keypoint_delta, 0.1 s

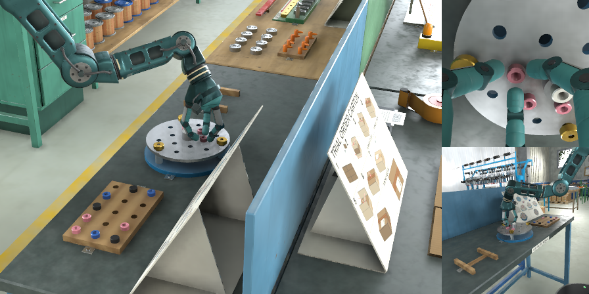R -33 869 1557, 1 100 0, -77 1 64, 26, tips 0 -21 152, 19 11 152, -19 11 152. Base. Camera 940, 1 50 86, 100 -1 0

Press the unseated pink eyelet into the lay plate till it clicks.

R500498500504500497497500503t500499500i501501500m499501500 B500500500
